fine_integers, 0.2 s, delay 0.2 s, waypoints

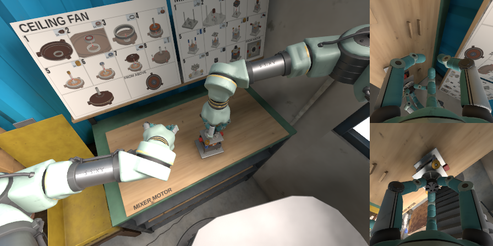R 497 -32 153, 0 -1 -100, -88 -48 1, 27, tips 0 -20 145, 20 11 145, -18 11 146. L 506 154 197, 73 -10 -67, 54 68 49, 30, tips 0 23 147, 20 -11 146, -20 -11 146. Base. Camera 186 146 683, 56 -13 -82, -24 -97 -1
49688,-3176,15260,26909,-15918,49,2682,0,-2006,14460,2009,1081,14524,-1831,1098,14553,50634,15410,19655,9691,21144,2928,2965,0,2305,14664,1980,-1117,14607,-1982,-1106,14623,0,0,0

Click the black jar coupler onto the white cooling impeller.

49681,-3214,16207,26902,-15906,46,4405,0,-2880,14591,2665,1486,14582,-2532,1503,14609,50670,15485,19616,9702,21165,2920,2955,0,2237,14668,1931,-1069,14586,-1996,-1105,14619,1,41,0
